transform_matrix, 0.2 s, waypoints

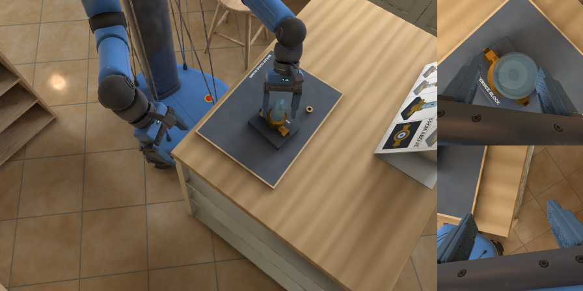R 501 -283 151, 43 30 -85, 57 -82 0, 94. L 585 14 112, 43 -38 -82, -66 -75 0, 73. Base. Camera 838 -433 956, -30 27 -92, 62 78 2
right matrix: 0.699 0.574 0.427 0.501 0.491 -0.819 0.297 -0.283 0.520 0.002 -0.854 0.151; gripper: 0.094
left matrix: 0.618 -0.656 0.434 0.585 -0.535 -0.755 -0.379 0.014 0.576 0.002 -0.817 0.112; gripper: 0.073
base: 0.000 0.000 0.000

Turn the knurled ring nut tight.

right matrix: 0.699 0.574 0.427 0.501 0.491 -0.819 0.297 -0.283 0.520 0.001 -0.854 0.151
left matrix: 0.662 -0.649 0.374 0.585 -0.558 -0.761 -0.331 0.014 0.499 0.010 -0.866 0.109
